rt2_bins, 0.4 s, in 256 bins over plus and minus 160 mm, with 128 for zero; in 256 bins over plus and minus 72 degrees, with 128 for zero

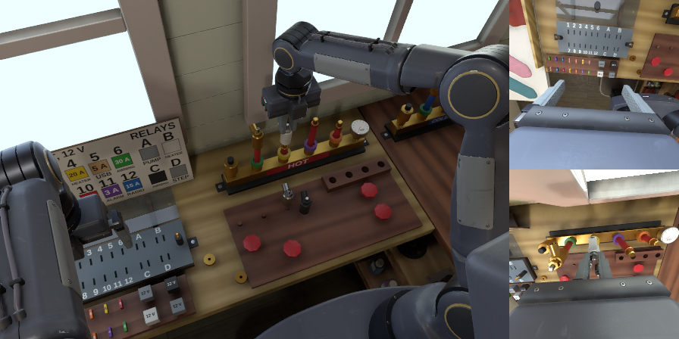R 534 -77 168, 0 0 -100, -1 -100 0, 14. L 337 350 278, 0 0 -100, 0 -100 0, 110. Base. Camera 38 193 884, 49 -19 -85, -35 -94 1

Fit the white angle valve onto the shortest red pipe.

0 128 128 122 128 128 128 240 128 128 128 128 128 128 0 128 128 128
